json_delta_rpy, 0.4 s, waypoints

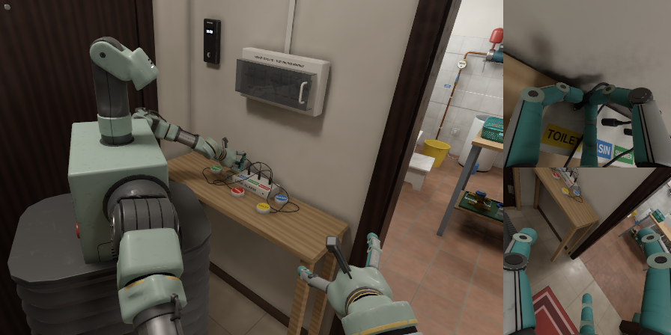R 373 -383 1135, 50 73 -46, 85 -52 8, 142, tips 0 -82 147, 71 41 147, -71 41 147. L 585 590 868, 79 26 -55, 60 -14 79, 7, tips 0 11 131, 13 -7 132, -9 1 130. Base. Camera -2 -707 1569, 40 80 -45, 91 -41 7

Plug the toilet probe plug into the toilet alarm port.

{"right": {"position": {"x": 0.1, "y": -0.2, "z": -0.2}, "rotation": {"roll": 0.1, "pitch": 0.0, "yaw": 0.0}}, "left": {"position": {"x": -10.1, "y": -9.7, "z": -10.9}, "rotation": {"roll": 6.4, "pitch": 14.5, "yaw": -8.9}, "grip": 0.00, "thumb": {"thumb_x": 0.0, "thumb_y": -6.6, "thumb_z": -4.1}, "index": {"index_x": -14.5, "index_y": 7.5, "index_z": -9.8}, "middle": {"middle_x": 9.4, "middle_y": -0.9, "middle_z": -6.2}}, "base": {"forward": -0.1, "left": 0.0, "turn_left": 0.0}}
